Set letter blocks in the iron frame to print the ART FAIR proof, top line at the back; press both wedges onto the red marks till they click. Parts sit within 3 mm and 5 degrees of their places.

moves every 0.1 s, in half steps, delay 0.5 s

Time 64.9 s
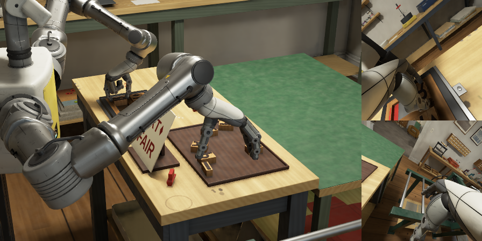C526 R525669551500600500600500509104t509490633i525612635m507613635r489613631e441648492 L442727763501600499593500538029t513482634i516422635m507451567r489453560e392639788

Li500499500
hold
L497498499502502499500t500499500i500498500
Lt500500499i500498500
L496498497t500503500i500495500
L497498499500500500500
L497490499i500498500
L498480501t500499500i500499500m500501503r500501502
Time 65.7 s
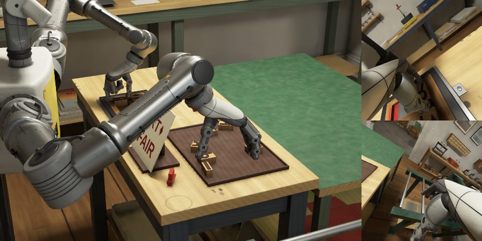C526 R525669551500600500600500509104t509490633i525612635m507613635r489613631e441648492 L441727763500600499593500537032t513485634i516420635m507451567r489453560e392639788

L502472495500498500500t500499500i500499500r500501503
L510468485501494502500t500498500m500501506r500502505
L528466467501490502500t500498500m500500507r500501506
L550466446503482501500m500500507r500501506
L570474424503474501500m500500506r500501505e582500497
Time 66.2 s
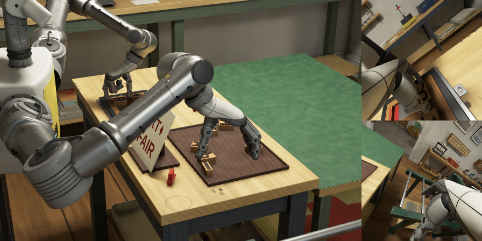C526 R525669551500600500600500509104t509490633i525612635m507613635r489613631e441648492 L441726763500600500593500537037t512487634i516416635m507451567r489453560e392638788

L585488404504468503500e604498491
L591496392504464503500r500501502e619500484
L593500386504462503500m500500501e616502479
L590498385501460502500e610502472
L586498385501460502500e605502466
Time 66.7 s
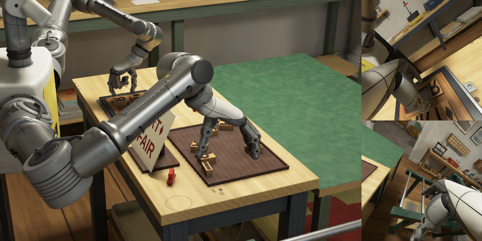C526 R525669551500600500600500509104t509490633i525612635m507613635r489613631e441648492 L449718755500600502589500546035t513485634i516415635m507453577r489455568e396638788

L581498386501460502500e598506463
L580500387501462502500e596502455
L577500386501462502500
L573500388501462502500
L571500387501460502500e580502446
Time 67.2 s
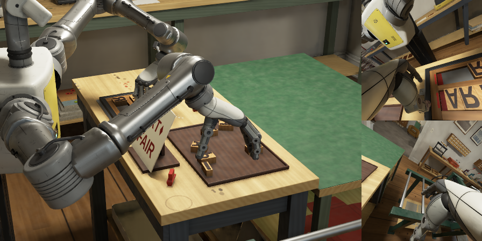C526 R525669551500600500600500509104t509490633i525612635m507613635r489613631e441648492 L472717727495600505570500572034t513485634i516415635m507453580r489457571e423638783

L566500387499460503500e575498441
L564500386499460503500e571496437
L559500386499460503500e568496432
L557500387498462501500e562494430
L555498386498462501500e558490426
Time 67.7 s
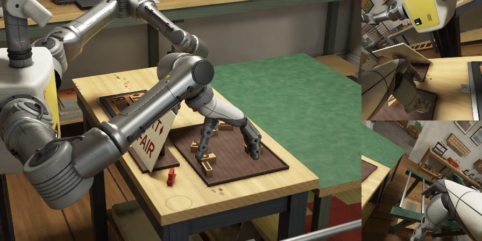C526 R525669551500600500600500509104t509490633i525612635m507613635r489613631e441648492 L492717698489599506542500591034t513485634i516415635m507453580r489457571e447638771

L548500388499460503500e553486421
L546500387499460503500e549482414
L540500397498464501500e541478416
L531500410498468501500e532478424
L524498430497474499500e523482438
